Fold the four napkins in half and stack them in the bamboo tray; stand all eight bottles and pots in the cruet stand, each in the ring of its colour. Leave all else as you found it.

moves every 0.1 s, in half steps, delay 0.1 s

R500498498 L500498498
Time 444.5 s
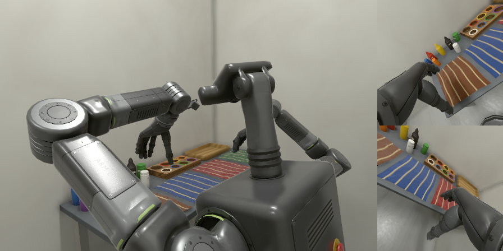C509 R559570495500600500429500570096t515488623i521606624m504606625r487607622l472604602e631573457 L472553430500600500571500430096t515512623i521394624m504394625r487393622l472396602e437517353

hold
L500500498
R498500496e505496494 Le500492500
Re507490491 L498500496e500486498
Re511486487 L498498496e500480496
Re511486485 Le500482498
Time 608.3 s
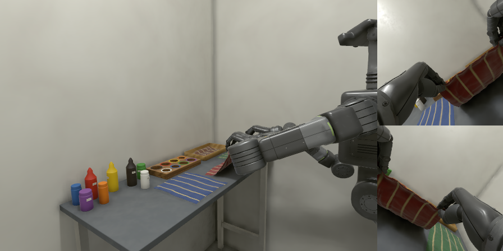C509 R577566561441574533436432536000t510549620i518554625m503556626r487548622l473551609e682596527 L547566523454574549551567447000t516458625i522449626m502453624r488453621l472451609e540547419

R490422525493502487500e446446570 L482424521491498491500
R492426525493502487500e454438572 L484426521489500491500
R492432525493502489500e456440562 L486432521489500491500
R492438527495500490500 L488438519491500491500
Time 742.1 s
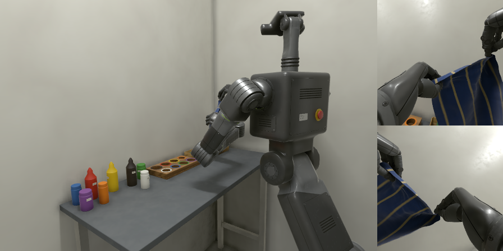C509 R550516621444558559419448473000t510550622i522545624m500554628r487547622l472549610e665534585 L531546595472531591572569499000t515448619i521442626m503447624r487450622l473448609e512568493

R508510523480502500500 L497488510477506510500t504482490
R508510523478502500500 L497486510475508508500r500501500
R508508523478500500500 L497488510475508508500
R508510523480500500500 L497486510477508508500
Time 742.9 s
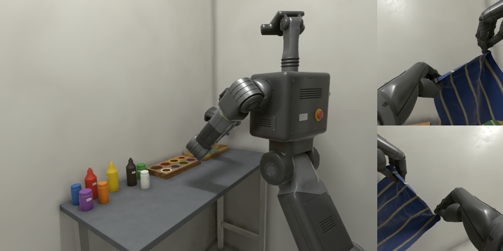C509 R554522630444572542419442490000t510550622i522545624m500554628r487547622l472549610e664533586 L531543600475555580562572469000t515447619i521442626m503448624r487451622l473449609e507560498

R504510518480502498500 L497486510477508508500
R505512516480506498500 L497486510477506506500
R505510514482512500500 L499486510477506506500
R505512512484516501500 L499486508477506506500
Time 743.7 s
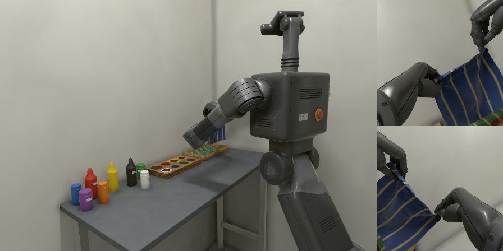C509 R556528637449580532420443516000t510550622i522545624m500554628r487547622l472549610e663533586 L530539604476575562552564443000t515447619i521442626m503448624r487451622l473449609e505550507

R501512510484520499500 L497484508478506504500
R501512510484520499500 L499484508480506504500
R501512510486522499500 L499484508480506504500
R501510508488520499500 L499486508482506504500e500466522
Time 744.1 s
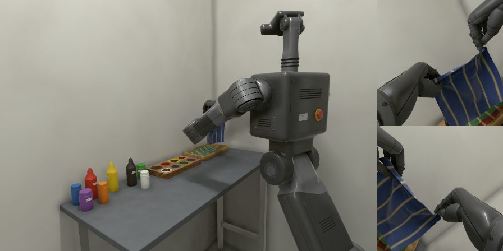C509 R556531640454584529422446533000t510550622i522545624m500554628r487547622l472549610e661534586 L530537606476582552548557433000t515447619i521442626m503448624r487451622l473449609e505545511

R502510504488518499500 L497486506484504503500
R502508502490514499500 L500488504488504501500
R500504500494510499500 L500490502490502501500
hold
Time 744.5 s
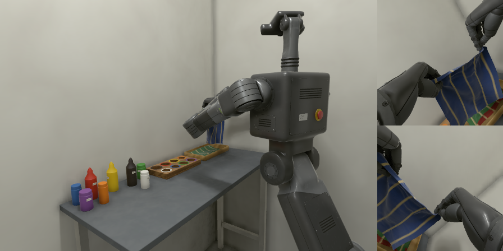C509 R557533641458586528427450546000t510550622i522545624m500554628r487547622l472549610e660534586 L530535607476587544545550426000t515446619i521442626m503448624r487451622l473449609e505540514

R498498498
R498498498500500500500
hold
hold
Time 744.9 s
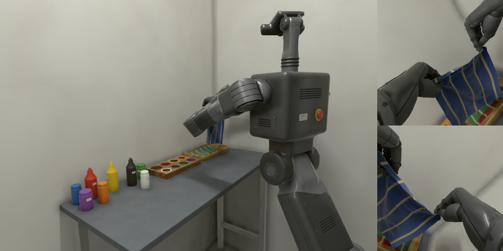C509 R557534641458586528427450547000t510550622i522545624m500554628r487547622l472549610e660535586 L530535607476587542544549425000t515446619i521442626m503448624r487451622l473449609e505540514

hold
hold
R499496494 L496498496
hold
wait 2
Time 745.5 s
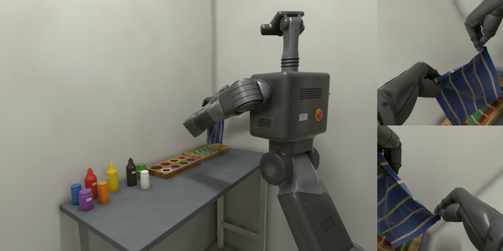C509 R556533641458586528427450547000t510550622i522545624m500554628r487547622l472549610e660535586 L530535607476587542545549425000t515446619i521442626m503448624r487451622l473449609e505540514

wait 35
R498498498 L498500496
R496500498 L498506498
R496502498 L498512498
R496504500 L498516498
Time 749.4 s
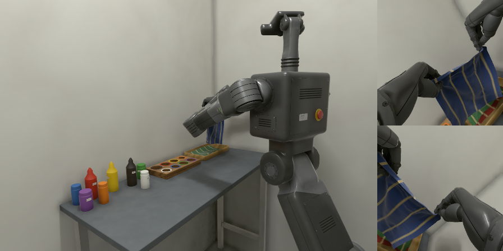C509 R556534641458586528427450547000t510550622i522545624m500554628r487547622l472549610e659535586 L530536607476587543544549425000t515446619i521442626m503448624r487451622l473449609e505540514

R498506500 L498516498
R496504500 L498516500
R496504500 L498516500
R496504500 L498518498
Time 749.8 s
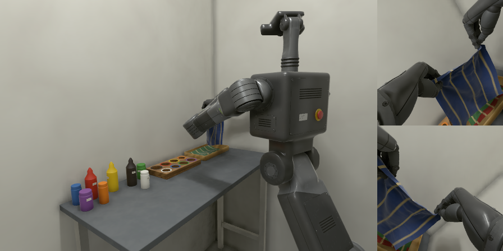C509 R556535642458586528427450547000t510550622i522545624m500554628r487547622l472549610e659535586 L529539608476587542545549425000t515446619i521442626m503448624r487451622l473449609e505542513

R498504500 L498518498
R498504500 L498518498
R496504500 L498516498
R496504500 L498516498
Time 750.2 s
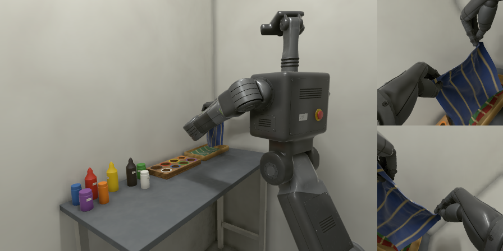C509 R555537643458587528427450547000t510550622i522545624m500554628r487547622l472549610e658536586 L529544608476587542545549425000t515446619i521442626m503448624r487451622l473449609e505544511

R496504500 L498516500
R496502500 L498514500
R496502498 L498510498
R498500498
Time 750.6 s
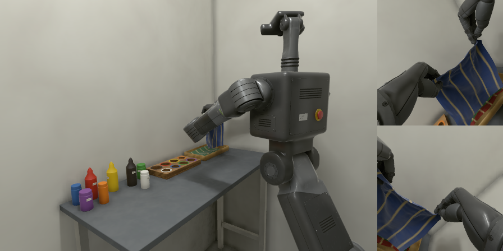C509 R554538643458587528427450547000t510550622i522545624m500554628r487547622l472549610e658536586 L529547608476587542544549425000t515446619i521442626m503448624r487451622l473449609e506546511

L498500496
hold
hold
L500498498
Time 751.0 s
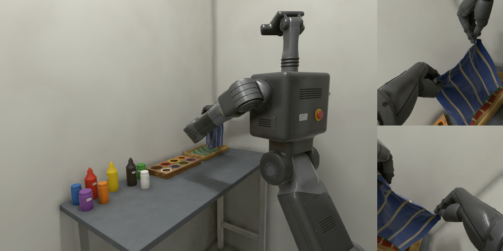C509 R554538643458586528427450547000t510550622i522545624m500554628r487547622l472549610e658536586 L529547608476587542544549425000t515446619i521442626m503448624r487451622l473449609e505546510

hold
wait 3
R502500500 L500502500
R504502502500502500500 L502506504
R505506506500506500500 L503512510
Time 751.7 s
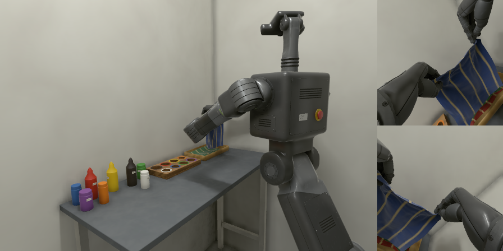C509 R555538643458586528427450547000t510550622i522545624m500554628r487547622l472549610e658536586 L529548609476587543545549425000t515446619i521442626m503448624r487451622l473449609e506546511

R505510510500508500500 L505516514e507496507
R505512512500508500500 L503518516
R503512512500508500500 L499516516
R499512510500508500500 L495516516
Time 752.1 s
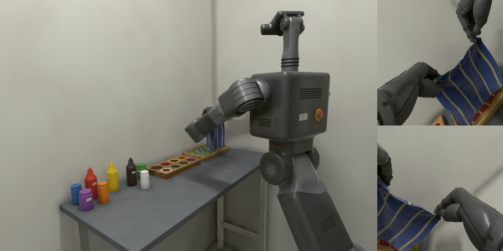C509 R556541646459586529430450550000t510550622i522545624m500554628r487547622l472549610e658538586 L530551612476587542544549425000t515446619i521442626m503448624r487451622l473449609e507546512

R497512508500508500500 L495518514
R495512508500506500500 L491518511
R493512507500504500500 L491516509
R489514507 L487514509
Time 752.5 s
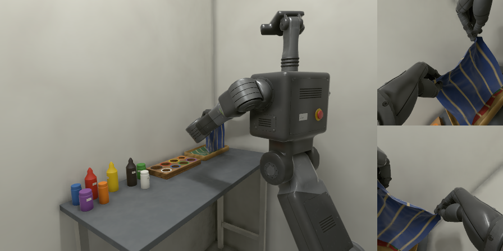C509 R555544649461587531432450554000t510550622i522545624m500554628r487547622l472549610e656539585 L528555616476587542545549425000t515446619i521442626m503448624r487451622l473449609e508547512

R485516507502502500500 L485516509
R483516509 L483516509
R481516510 L483516509
R481514510 L483514509
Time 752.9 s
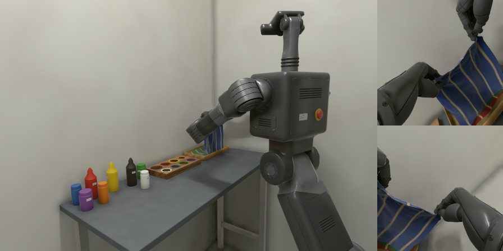C509 R553547651461586532433450554000t510550622i522545624m500554628r487547622l472549610e653540585 L526558618476587542544549425000t515446619i521442626m503448624r487451622l473449609e509547512

R481514508 L483514509
R483514509t507523487 L481512508
R481512508 L481512506
R481512508 L481512506
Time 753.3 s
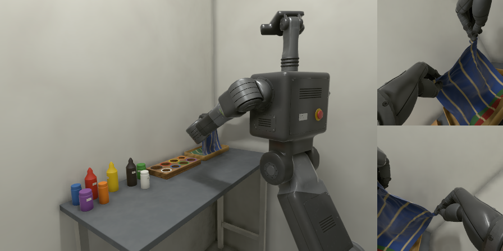C509 R549551653461586532433450554000t512554621i521542623m501552627r487547622l472549610e649541585 L522561620476587542545549425000t515446619i521442626m503448624r487451622l473449609e508547511

R481512506 L481512506
R481514506 L481512506
R483514507 L484512505
R481516506 L484514505
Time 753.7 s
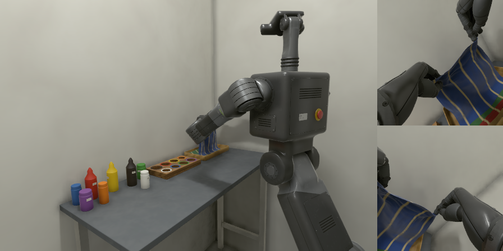C509 R546554655461586532433450554000t512555620i521543623m501552627r487547622l472549610e645542585 L519564622476587542544549425000t515446619i521442626m503448624r487451622l473449609e508548511

R483516507 L484514505
R483516507 L484514505
R483516507 L484514505
R483516507 L484516505
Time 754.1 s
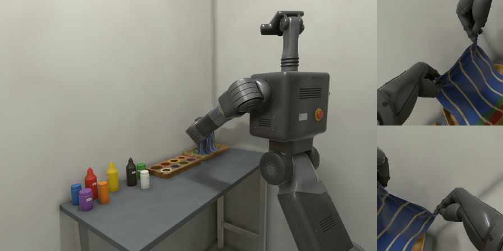C509 R542558658461586532433450554000t512555620i521543623m501552627r487547622l472549610e641542585 L515568624476587542545549425000t515446619i521442626m503448624r487451622l473449609e508548511

R484516505 L486516505
R486516505 L486516505
R486516505 L486514505e498494504
R484516505 L486516505
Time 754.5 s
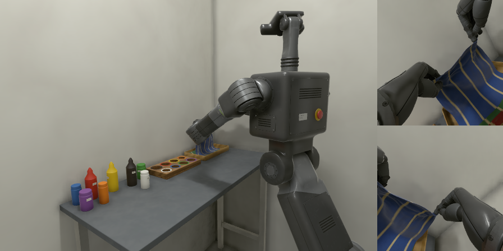C509 R539562659461586532433450554000t512555620i521543623m501552627r487547622l472549610e637543585 L513572625476587542545549425000t515446619i521442626m503448624r487451622l473449609e508548511

R483518507 L486516505
R483516507 L486516505
R486518505 L486516505
R486516505 L486516505
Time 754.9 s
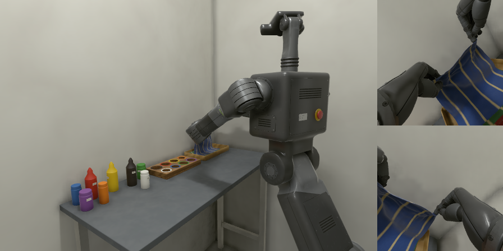C509 R536565661461586532433450554000t512555620i521543623m501552627r487547622l472549610e633542585 L510575626476587542544549425000t515446619i521442626m503448624r487451622l473449609e509548511

R486518505 L488516505
R486518505 L486516503
R486518505 L486516503
R486514505 L488514503
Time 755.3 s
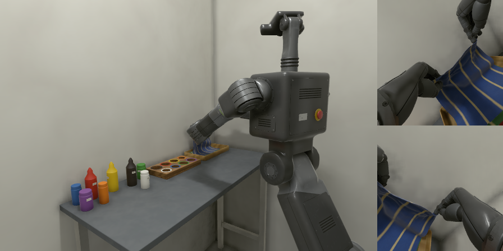C509 R533570663461586532433450554000t512555620i521543623m501552627r487547622l472549610e628542584 L507579628476587542544549425000t515446619i521442626m503448624r487451622l473449609e510548511

R488512503 L490512503
R492510501 L492508501
R494506499 L494506499
hold
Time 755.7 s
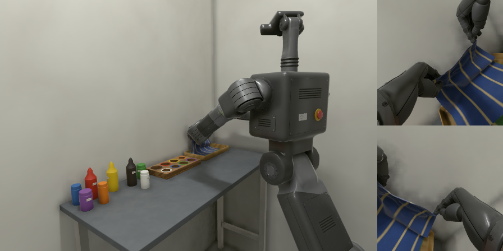C509 R531572664461586532433450554000t512555620i521543623m501552627r487547622l472549610e625542584 L506581629476587542544549425000t515446619i521442626m503448624r487451622l473449609e510548512

R498498496 L498500498
R500498496
hold
hold
hold
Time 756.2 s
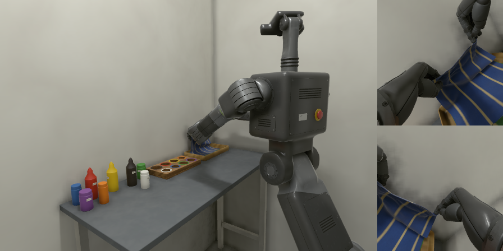C509 R531573664461586532433450554000t512555620i521543623m501552627r487547622l472549610e625542584 L505582629476587542544549425000t515446619i521442626m503448624r487451622l473449609e511548512

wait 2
R503500494 L500500496
R505504492 L501504494
R509508491 L501510494
R509512489 L501514492
R511514487 L503516492
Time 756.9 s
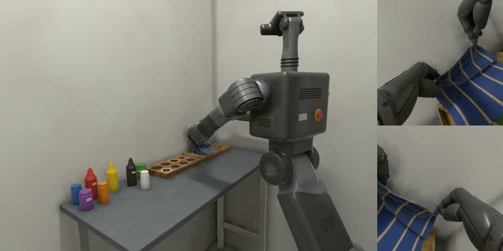C509 R532574663461586532433450554000t512555620i521543623m501552627r487547622l472549610e627543583 L506583629476587542545549425000t515446619i521442626m503448624r487451622l473449609e511549512

R511516487 L503514492
R513516487 L503512492
R511514485 L505510492
R511514487 L505510490
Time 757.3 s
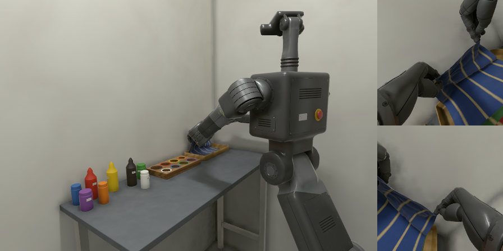C509 R534578661461586532433449554000t512555620i521543623m501552627r487547622l472549610e630546582 L506586628476587542544549425000t515446619i521442626m503448624r487451622l473449609e512551511

R511516485 L505510490
R511516487 L505510490
R511514487 L505510492502500500500
R511514487500500502500 L505510490
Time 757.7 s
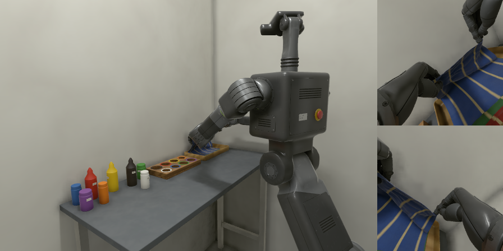C509 R537582659461586532433450554000t512555620i521543623m501552627r487547622l472549610e632549581 L507589627476587543544549425000t515446619i521442626m503448624r487451622l473449609e512553510

R511514487 L505508490
R511514487e514506499 L505506490500500502500
R509510491502500500500 L505504490
R509508493 L505504492
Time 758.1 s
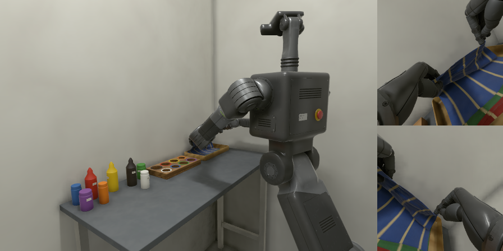C509 R539584658460586532433449554000t512555620i521543623m501552627r487547622l472549610e635551580 L508591626475587543544550425000t515446619i521442626m503448624r487451622l473449609e512554509

R505504492 L503502494502500500500
R503500494
hold
hold
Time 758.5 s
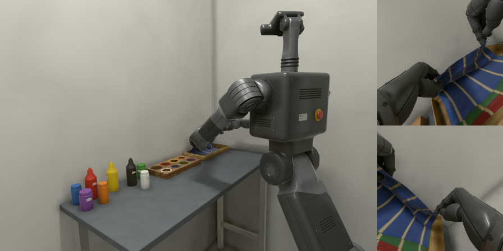C509 R540586657460586532433449554000t512555620i521543623m501552627r487547622l472549610e636551580 L509592625475586544544550426000t515446619i521442626m503448624r487451622l473449609e512555508

hold
R501500494 L500498496
R503502492502500502500 L503500494
R507508491 L503504492502500500500
R511510491502500502500 L505506490
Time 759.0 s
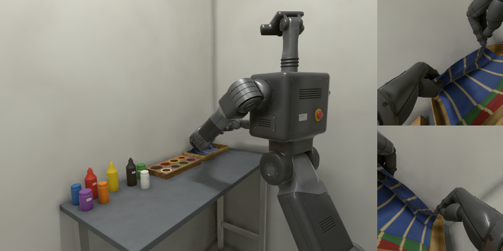C509 R540587656459585533434448554000t512555620i521543623m501552627r487547622l472549610e637552579 L509592625475586544544551426000t515446619i521442626m503448624r487451622l473449609e513555508

R511512491 L505508490502500502500
R511512491502500502500 L505508490502500502500e498500498
R511512491 L505508490e498500498
R511514491502500502500 L503506492504500502500
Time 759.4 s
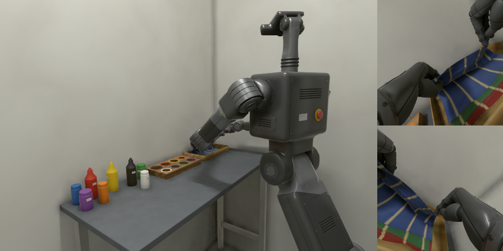C509 R543590655458584534434446553000t512555620i521543623m501552627r487547622l472549610e639554578 L510594623474585545543552426000t515446619i521442626m503448624r487451622l473449609e512556507

R509514489502500502500 L505506492
R509512489504500502500 L505506490
R511512489504500502500 L505504490504500502500
R511514491504500502500 L503504490
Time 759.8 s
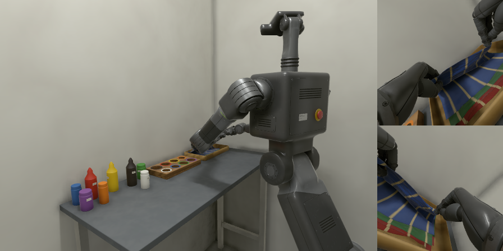C509 R545593654457583535435444552000t512555620i521543623m501552627r487547622l472549610e641557576 L512596622473584547543554428000t515446619i521442626m503448624r487451622l473449609e513558506

R509514491502500504500 L503506492504500502500
R509514491502500504500 L503504492504500502500
R509514491 L503506492504500502500
R509510493504500502500 L503502492
